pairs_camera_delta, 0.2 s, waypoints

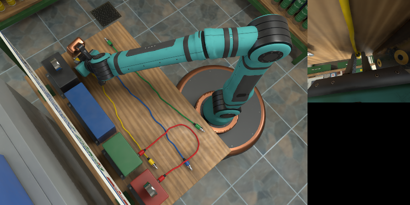R -323 -181 1067, -64 -23 74, -61 73 -30, 16. Camera 990, 8 -32 -94

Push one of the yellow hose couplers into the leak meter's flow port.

position x=+0 y=+0 z=+1 rotation rx=+0.0 ry=+0.1 rz=+0.0 grip=-8
